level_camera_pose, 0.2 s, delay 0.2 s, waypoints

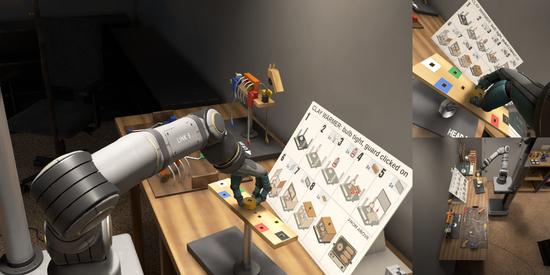R 87 556 842, 0 100 0, 92 0 38, 17, tips 16 25 104, 19 53 104, 7 56 105. Base. Camera 761, 0 44 90, 100 0 0
R522639460500600500592500538017t500500500i500500500m500500500 B500500500

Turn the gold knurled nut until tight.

R522639460500600500596500529002t505544470i497477489m497476487 B500499500
